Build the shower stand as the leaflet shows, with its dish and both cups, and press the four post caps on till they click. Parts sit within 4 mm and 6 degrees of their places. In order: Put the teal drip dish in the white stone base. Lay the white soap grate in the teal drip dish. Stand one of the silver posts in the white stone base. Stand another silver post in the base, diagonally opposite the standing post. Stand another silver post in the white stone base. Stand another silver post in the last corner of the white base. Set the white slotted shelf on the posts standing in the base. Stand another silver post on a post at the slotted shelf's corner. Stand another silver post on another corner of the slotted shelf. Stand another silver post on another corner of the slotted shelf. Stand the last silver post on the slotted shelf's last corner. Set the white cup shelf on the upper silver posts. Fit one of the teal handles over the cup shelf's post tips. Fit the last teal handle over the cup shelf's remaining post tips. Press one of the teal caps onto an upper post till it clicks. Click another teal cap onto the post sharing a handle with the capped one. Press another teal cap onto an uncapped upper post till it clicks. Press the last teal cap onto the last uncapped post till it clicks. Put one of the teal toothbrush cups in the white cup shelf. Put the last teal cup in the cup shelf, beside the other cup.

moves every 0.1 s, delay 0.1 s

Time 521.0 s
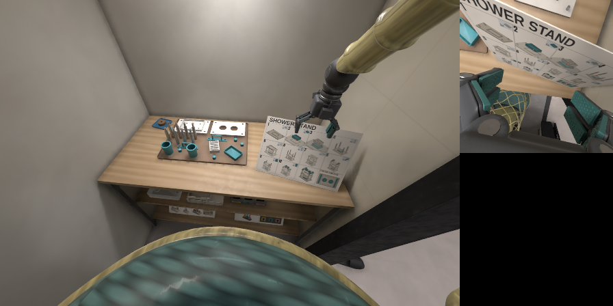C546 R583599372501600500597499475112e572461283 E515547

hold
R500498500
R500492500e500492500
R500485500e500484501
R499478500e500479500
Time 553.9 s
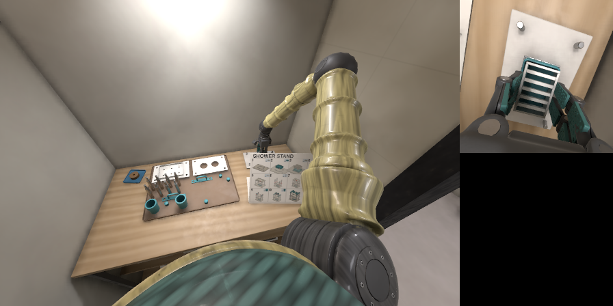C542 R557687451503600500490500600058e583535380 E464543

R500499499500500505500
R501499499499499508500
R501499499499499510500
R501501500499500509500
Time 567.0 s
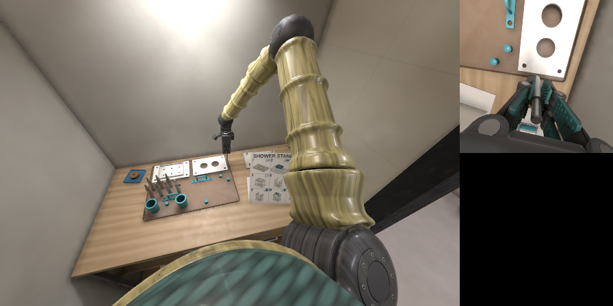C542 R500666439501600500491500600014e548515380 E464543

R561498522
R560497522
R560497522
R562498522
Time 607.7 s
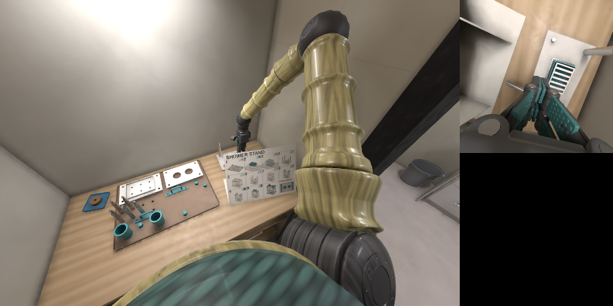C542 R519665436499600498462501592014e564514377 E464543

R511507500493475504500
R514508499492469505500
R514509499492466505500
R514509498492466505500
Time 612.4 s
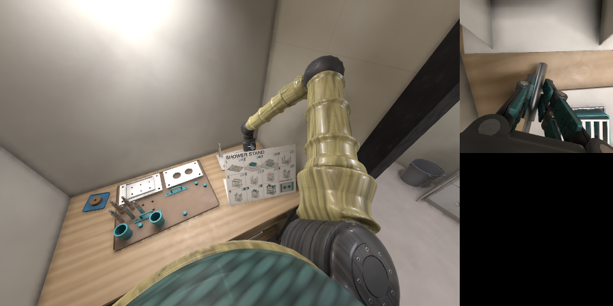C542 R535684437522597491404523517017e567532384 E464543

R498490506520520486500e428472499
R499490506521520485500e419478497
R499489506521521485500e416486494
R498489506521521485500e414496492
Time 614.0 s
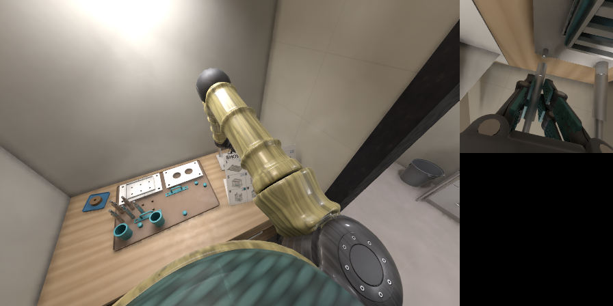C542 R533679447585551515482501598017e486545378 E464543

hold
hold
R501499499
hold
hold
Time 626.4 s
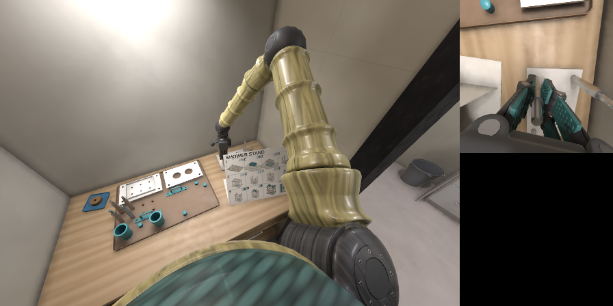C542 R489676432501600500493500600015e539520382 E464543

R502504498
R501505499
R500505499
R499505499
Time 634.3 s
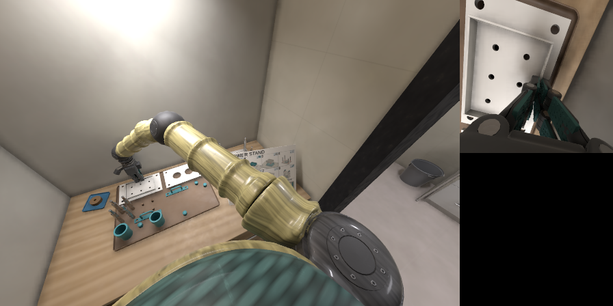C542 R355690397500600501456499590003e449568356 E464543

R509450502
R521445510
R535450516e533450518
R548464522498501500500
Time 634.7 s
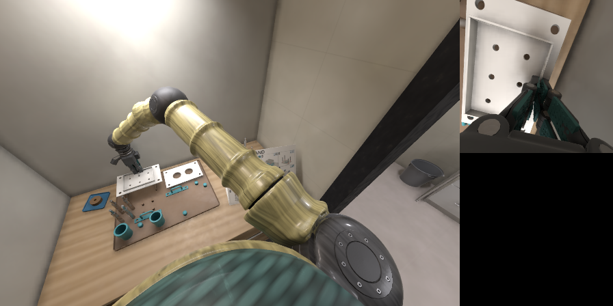C542 R364670401500600501456499590003e458547361 E464543

R557477527
R561487528498502499500
R561491528
R561492528499502499500e545482520
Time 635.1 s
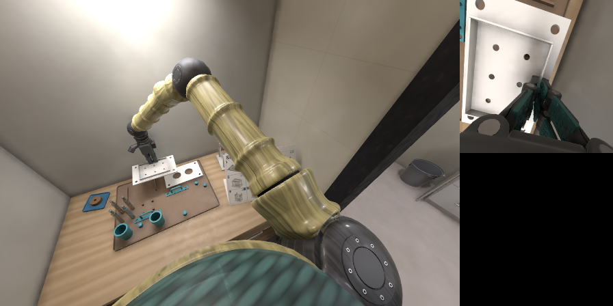C542 R389663413500600500458500591003e477534370 E464543

R561492528e546485519
R563492528499502499500e546487518
R562493528
R561492528499502499500
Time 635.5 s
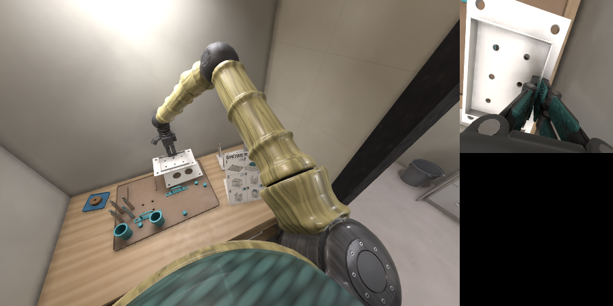C542 R415660425500600500460500592003e497527377 E464543

R561493527499502499500
R559492527499502499500
R560492528499502499500
R560492528499502499500e547498509
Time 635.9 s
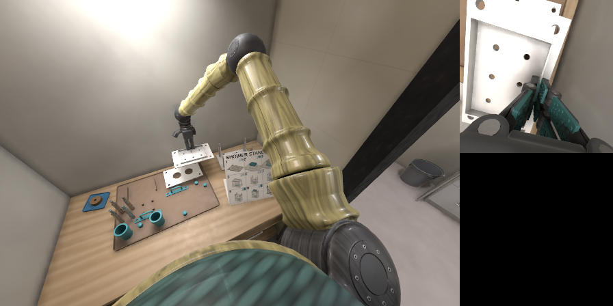C542 R442657438500600499463501593003e517523381 E464543

R560493527499502499500
R561493528499502499500
R560492528499502500500
R559492527
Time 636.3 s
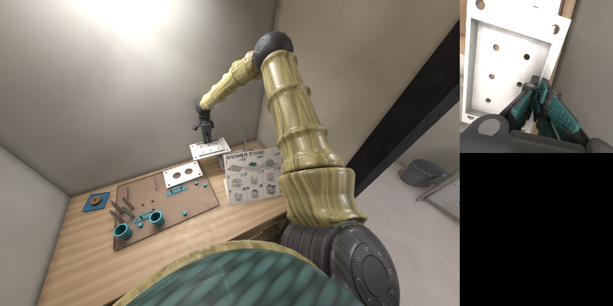C542 R468654450500600497466503594003e537523383 E464543

R559492527499501499500e541505502
R554492525e536506501
R548494522500502499500e530505500
R540497518
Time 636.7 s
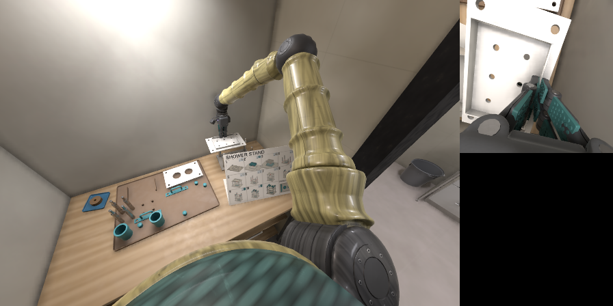C542 R492651461501600497467503594003e553525383 E464543

R532499515
R523507511
R516515507
R508519503
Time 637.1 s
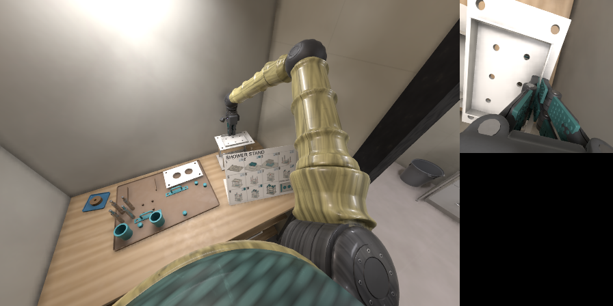C542 R503655466501600497468503595003e558529385 E464543

R502517500
R500509499
R499502499
hold
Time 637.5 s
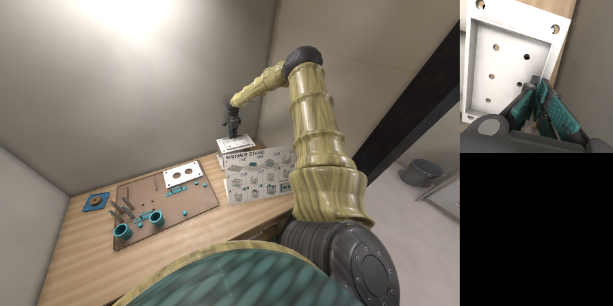C542 R504660466501600497468503595003e558532386 E464543

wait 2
R500498499499500500500
R500499498
R499501497
R498503496
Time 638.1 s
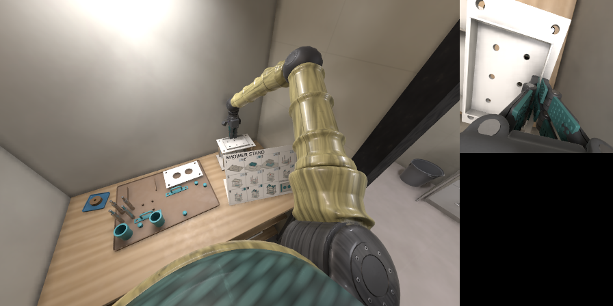C542 R504660466501600497468503595003e558532386 E464543

R498504496
R499504498
R500504499
R500504499
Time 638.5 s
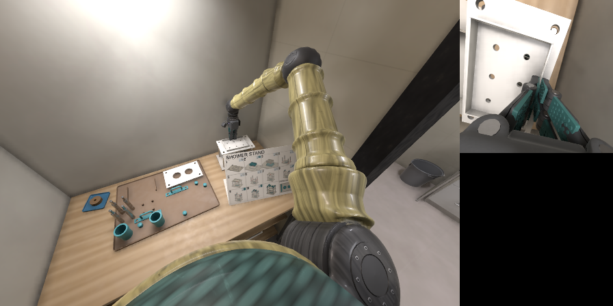C542 R504663465501600497468503595003e557533386 E464543

R500504499
R499504499
R499504499
R500504499
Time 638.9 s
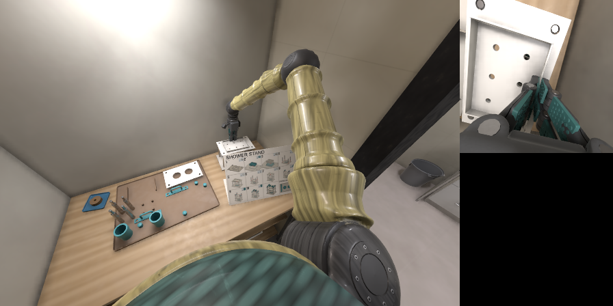C542 R504665465501600497468504595003e556535387 E464543

R500504499
R500504499
R499504499
R499503499
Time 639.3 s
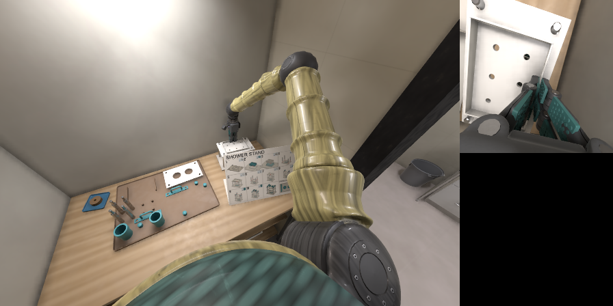C542 R504668465501600497468503595003e556536387 E464543

R500504499
R500504499
R500504499
R500504499
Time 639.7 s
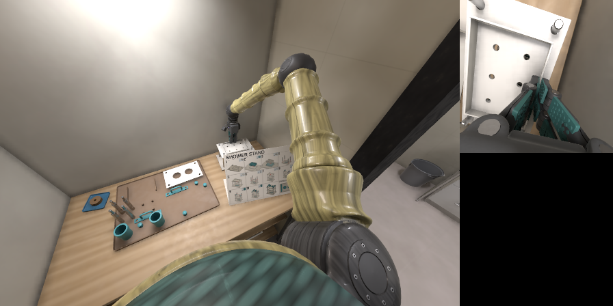C542 R504670465501600497468503595003e555538388 E464543

R499505499
R500499499500500500500
hold
hold
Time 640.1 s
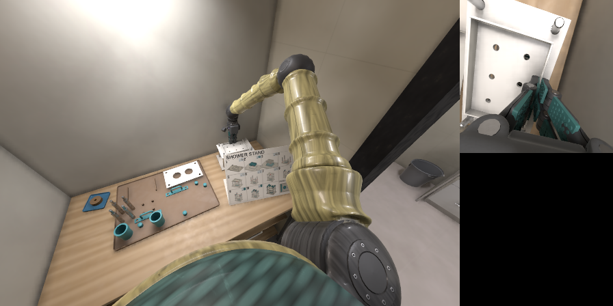C542 R504670465501600497468503595003e555537388 E464543

hold
hold
hold
hold
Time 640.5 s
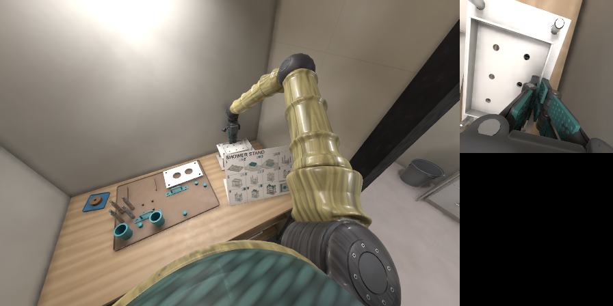C542 R504670465501600497468503595003e555537388 E464543

R500499499499500500510
hold
hold
hold
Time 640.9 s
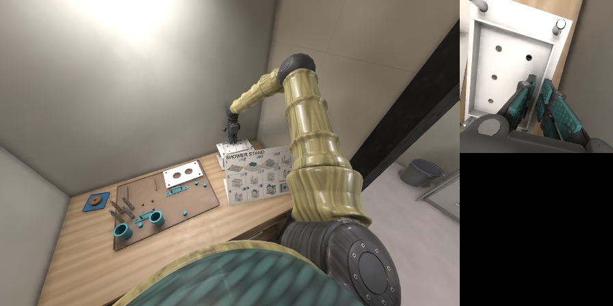C542 R504670465501600497468503595016e555537388 E464543

R500497500
R500489499
R496478496500500500517
R487466490
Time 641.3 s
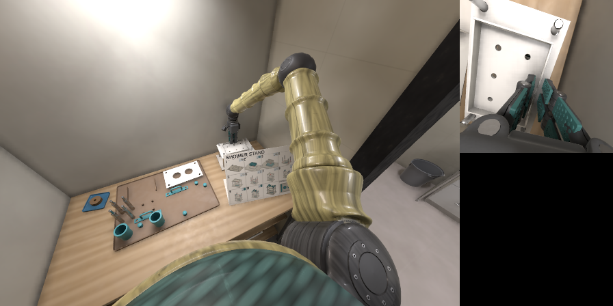C542 R504667465501600497468504595016e556534386 E464543

R475463481
R461475469
R451489461e475478493
R447497458e470482494
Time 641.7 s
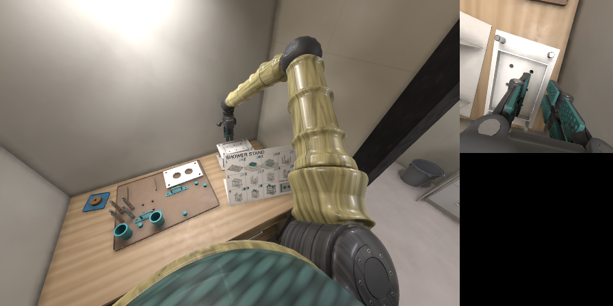C542 R491655455501600497468503595033e549523383 E464543

R447499458500500500500e467484494
R448498457
R449498457
R448498457
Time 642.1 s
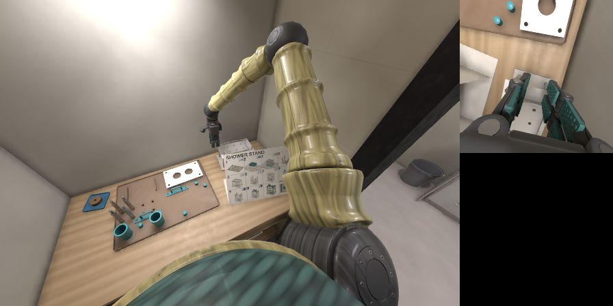C542 R469655437502600498468503595033e533515380 E464543

R448498459
R448498459500500501500e462491489
R449498459e462492488
R449498458e459493486
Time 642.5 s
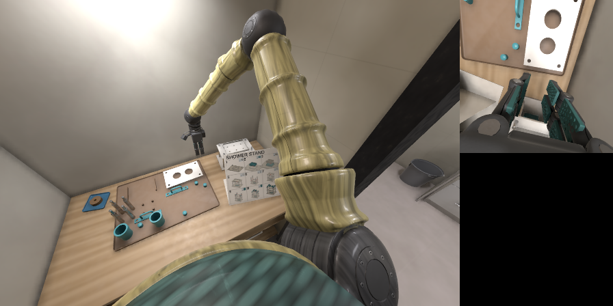C542 R446655419501600498468502595033e516511375 E464543

R448498458e458495485
R448499458501500500500e459496484
R448498458e458497482
R449499459
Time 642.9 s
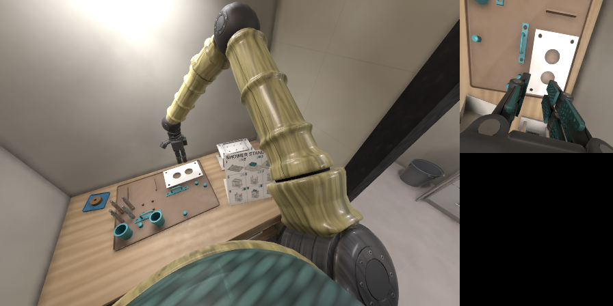C542 R424654401501600499468501595033e497509367 E464543

R449499459
R448499459
R448499459
R449499458500500501500
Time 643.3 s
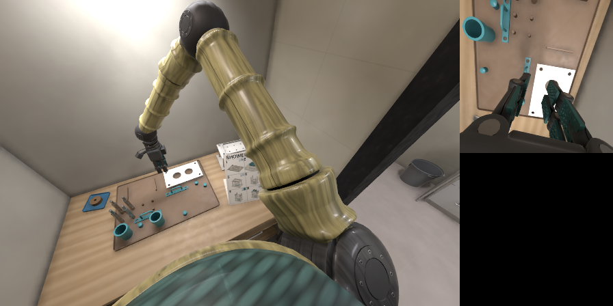C542 R401654383501600499468501595033e478509358 E464543

R449498458
R449498459
R450499461e465510476
R451501461e467512477
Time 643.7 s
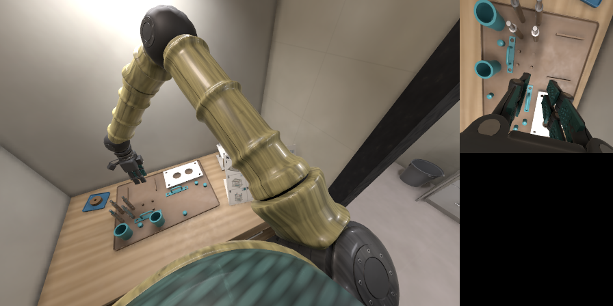C542 R378653365501600499468501595033e461512347 E464543

R459505467501501500500e471514480
R471513477e477516486
R484520487500500501500e483517493
R494522495e489515498
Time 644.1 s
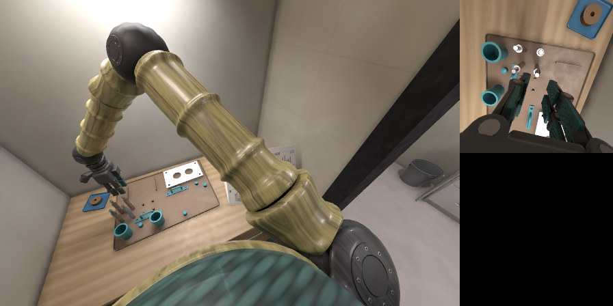C542 R363657353501600500469501595033e451519341 E464543

R498517499e494511501
R500509500
hold
hold
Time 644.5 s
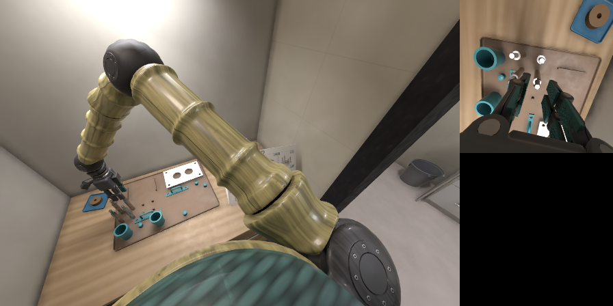C542 R362664352501600499469501595033e449523341 E464543

hold
hold
R500507501
R501515502501500500500
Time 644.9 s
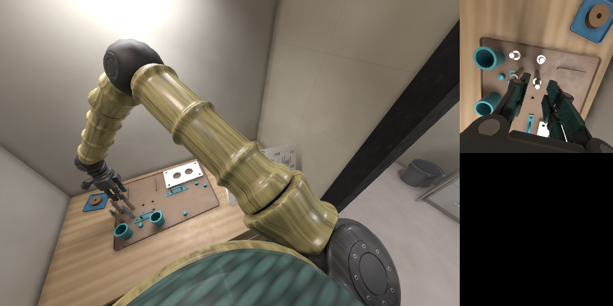C542 R362664352500600500469501595033e449523341 E464543

R501524502
R500529500
R500532500
R500531500
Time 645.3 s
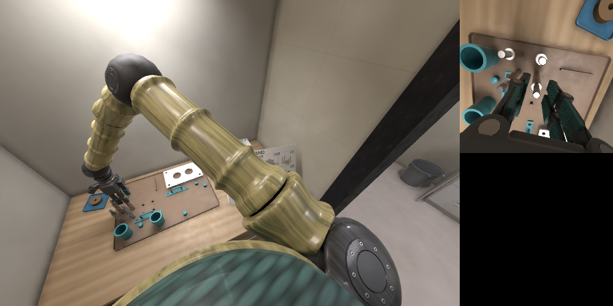C542 R362676353501600500469500595033e445532341 E464543

R500525500
R500518500
R500509500
hold
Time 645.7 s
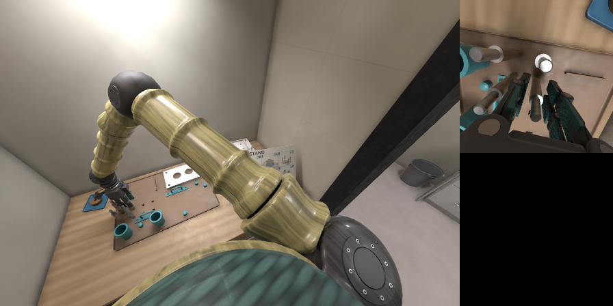C542 R362685353501600500469500595033e443538341 E464543

hold
R500500499500500500467
hold
R500500500
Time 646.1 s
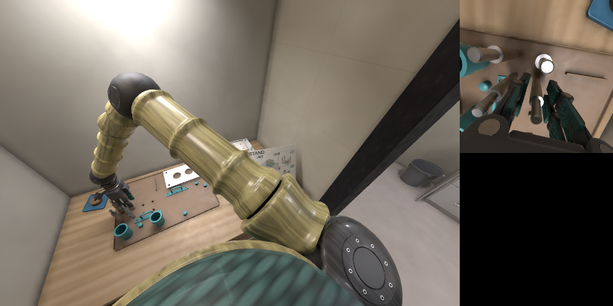C542 R362685353500600500469500595021e442538341 E464543

hold
hold
hold
R500490500
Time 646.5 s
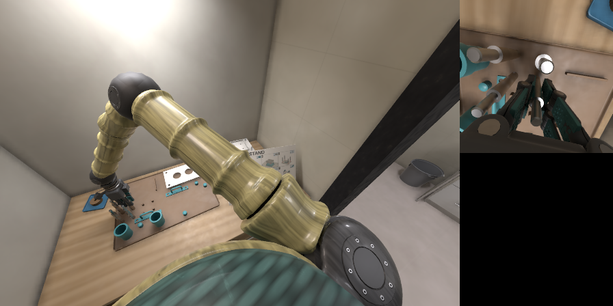C542 R362685353500600500469500595014e443538342 E464543

R502479501
R508465505
R518458512
R533466524e532468518
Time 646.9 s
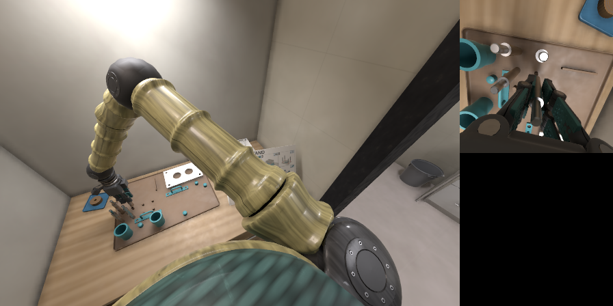C542 R366672356500600501468499595014e448526342 E464543

R547480534e539476527
R554488540
R554488541
R554488539
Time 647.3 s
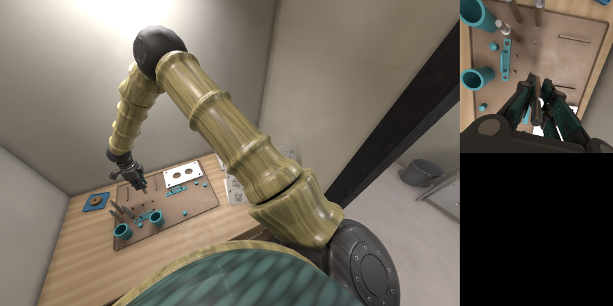C542 R387665371500600500469500595014e465516353 E464543

R554488539
R554489539
R554489540
R554490540e548492522
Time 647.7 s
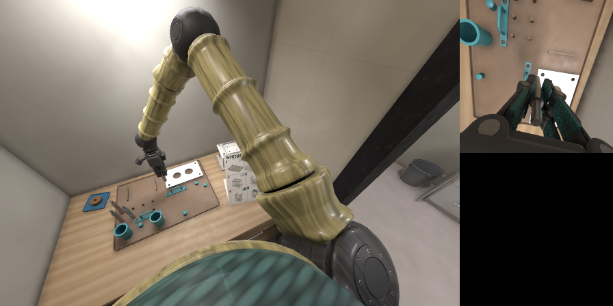C542 R411660389500600500469500595014e485510362 E464543

R553489539
R553488540
R553489539
R553489539
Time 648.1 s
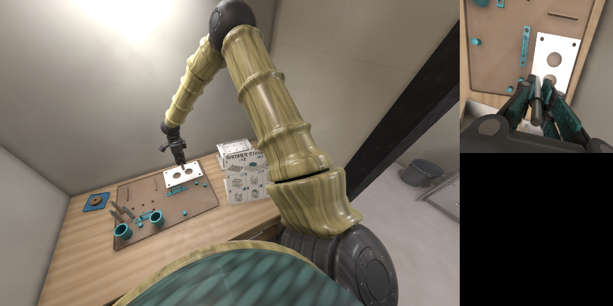C542 R434655406500600500469500595014e506507370 E464543

R554489539
R554489540
R554489540e550503510
R553489540
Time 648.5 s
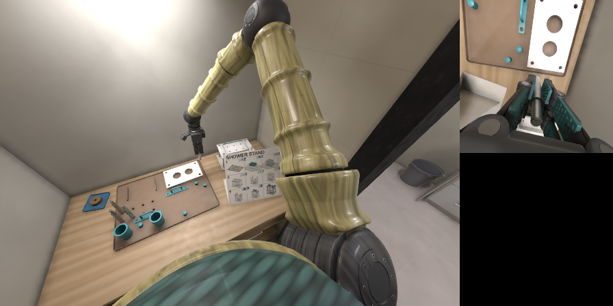C542 R458650424500600500469500595014e528507375 E464543

R553489540
R553488540
R552489539
R553489539e542510503
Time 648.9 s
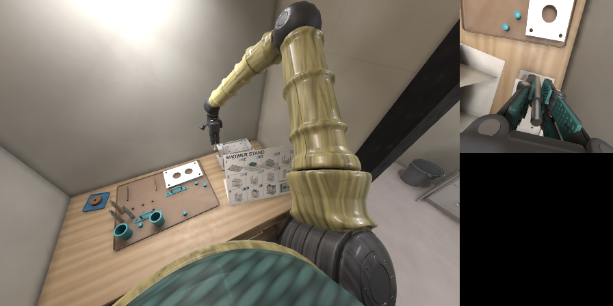C542 R482645441500600500469500595014e548510376 E464543

R553489539
R554489540
R552489540
R548490536
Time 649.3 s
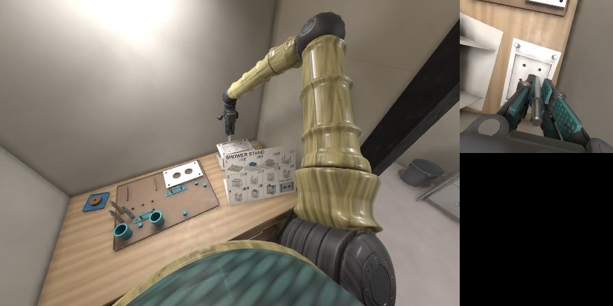C542 R505640458500600500469500595014e563515377 E464543

R543491532e523514502
R537493527
R529497522
R520506516
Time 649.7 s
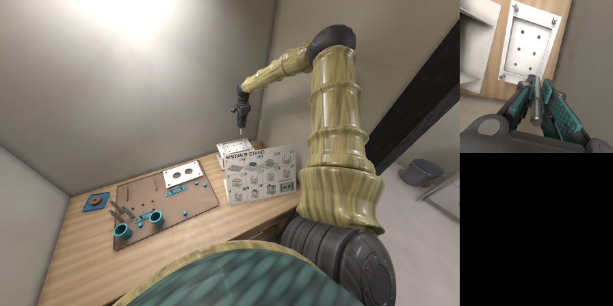C542 R521637470500600500469500595014e572521378 E464543

R513514510
R507519505
R503518502
R500510500
